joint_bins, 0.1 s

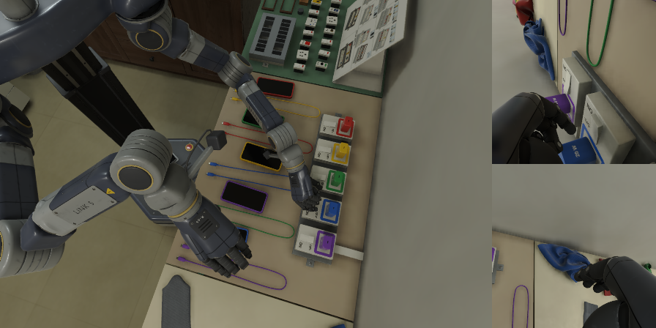R joints 7 97 -63 69 55 -98 53, 591 0 381, 0 0 -100, 100 0 0, 96, tips 15 -12 123, 21 106 124, 4 106 125, -13 107 122, -28 104 102. L joints 52 43 -69 76 38 -37 -65, 660 284 73, 64 43 -64, -50 86 8, 35, tips 15 -12 124, 15 -82 126, 6 -44 75, -10 -40 66, -21 -39 60. Torso joints 578. Base. Camera 679 1 920, -28 22 -93, 69 72 -4

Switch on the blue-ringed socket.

128 128 128 128 128 128 128 255 128 128 128 128 128 128 128 128 128 128 128 128 128 128 128 131 124 125 132 121 124 128 94 128 128 128 128 128 128 128 128 128 128 128 128 128 128 128 128 128 128 128
